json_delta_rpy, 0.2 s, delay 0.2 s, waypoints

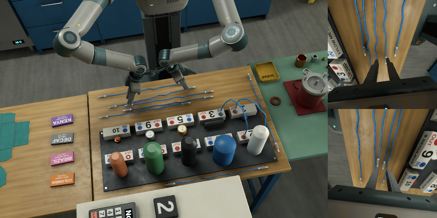R 483 -263 884, 6 -31 -95, 100 2 6, 28. L 435 44 868, 0 36 -93, -98 -17 -6, 28. Base. Camera 1499 -175 2326, -54 5 -84, 16 99 -5

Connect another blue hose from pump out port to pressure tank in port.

{"right": {"position": {"x": -30.1, "y": -47.7, "z": -32.0}, "rotation": {"roll": -9.5, "pitch": 2.9, "yaw": 3.5}}, "left": {"position": {"x": -13.9, "y": -19.0, "z": -16.5}, "rotation": {"roll": 6.2, "pitch": 4.6, "yaw": -4.9}}, "base": {"forward": -0.6, "left": -0.7, "turn_left": 0.0}}
